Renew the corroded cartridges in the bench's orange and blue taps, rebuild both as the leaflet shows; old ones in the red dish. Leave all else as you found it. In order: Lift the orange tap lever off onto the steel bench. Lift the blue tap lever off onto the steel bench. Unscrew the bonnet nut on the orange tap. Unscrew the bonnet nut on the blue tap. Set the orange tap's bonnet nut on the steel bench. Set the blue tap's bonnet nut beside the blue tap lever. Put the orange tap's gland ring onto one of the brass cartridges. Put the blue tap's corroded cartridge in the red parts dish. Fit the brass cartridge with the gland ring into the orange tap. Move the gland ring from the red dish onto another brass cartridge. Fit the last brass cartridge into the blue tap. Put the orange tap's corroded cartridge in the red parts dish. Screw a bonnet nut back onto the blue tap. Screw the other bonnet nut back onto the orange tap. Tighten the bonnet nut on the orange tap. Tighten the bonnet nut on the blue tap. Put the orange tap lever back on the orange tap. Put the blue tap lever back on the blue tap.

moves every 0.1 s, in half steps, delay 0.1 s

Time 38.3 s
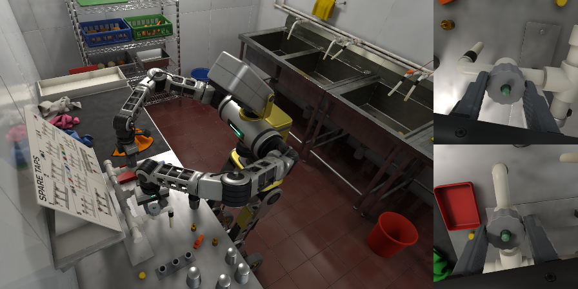C543 R423725453500600500577500436044e443663521 L458725395500600500421500438043e524656371

R498500499500382500500 L502500501500382500500
R498500499500382500500 L502500501500382500500
R498500499500382500500 L502500501500382500500
R498500499500382500500 L502500501500382500500
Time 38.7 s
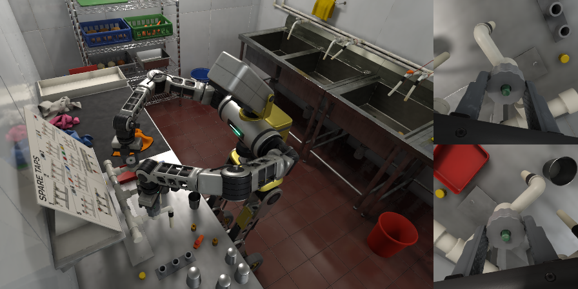C543 R423725453500600500598500520044e442665522 L457725395500600500499500400043e524652373

R498500499500382500500e500504500 L502500501500382500500e498476514
R500500500500380500500 L502500501500382500500
R500500500500380500500 L502500501500382500500
R500500500500382500500 L502500501500382500500e499492507
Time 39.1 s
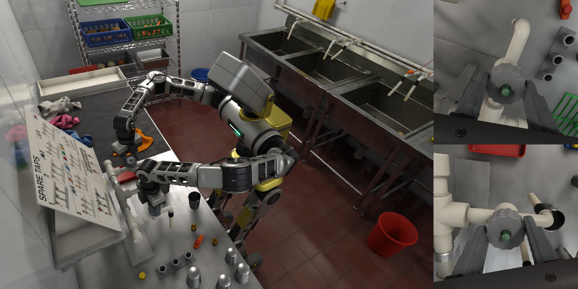C543 R423725453500600500555500584044e442666522 L457725395500600500570500429043e524648375

R500500500500382500500 L502500501500382500500
R500500500500382500500e500502500 L502500501500380500500e500500500
R500500500500382500500 L502500501500380500500
R500500500500390500512 L502500501500390500513e500502497
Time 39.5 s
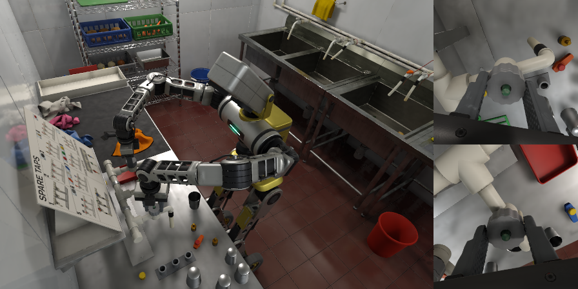C543 R423725453500600500469500595044e442668522 L458725395500600500599500511043e524647376

R500500500500430500500 L500500503500432500500
L500500500500476500500
hold
R500500500500508500500 L500500500500508500500
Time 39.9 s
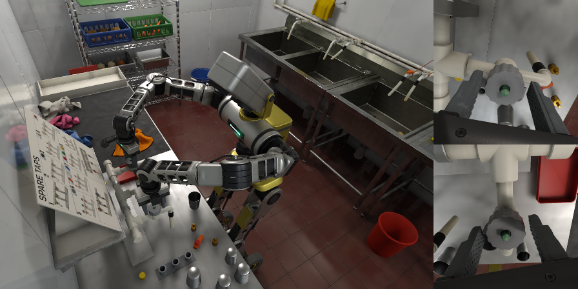C543 R423725453500600500433500574056e442668522 L458725395500600500586500551056e524647376

R500500500500550500500 L500500500500550500500
R500500500500594500500 L500502500500596500500
R500500500500614500500 L500500500500616500500
R500500500500618500500e501490498 L500500500500618500500
